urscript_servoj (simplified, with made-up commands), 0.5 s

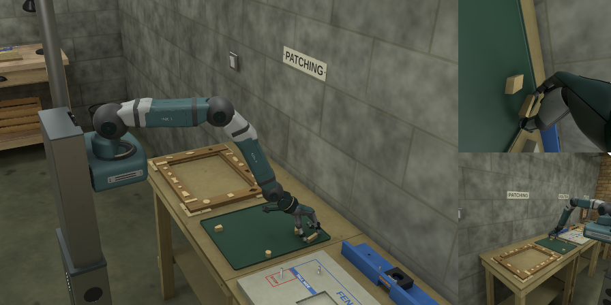R joints 25 79 76 -23 -48, 668 -298 26, 11 -54 -84, 98 20 0, 37, tips 15 10 124, 15 82 125, 6 43 74. Torso joints 862. Base. Camera -255 -1377 1073, 42 78 -46, 88 -47 0
servoj([0.4343, 1.3793, 1.3211, -0.3983, -0.8311])
rq_move(156)
set_thumb([0.015, 0.010, 0.124])
set_index([0.015, 0.082, 0.125])
set_middle([0.006, 0.043, 0.074])
set_torso([0.862])
set_base([0.000, 0.000, 0.0000])

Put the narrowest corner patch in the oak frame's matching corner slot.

rq_move(210)
set_thumb([0.015, 0.018, 0.124])
set_index([0.015, 0.074, 0.125])
set_middle([0.006, 0.043, 0.069])
set_base([0.000, 0.000, 0.0005])
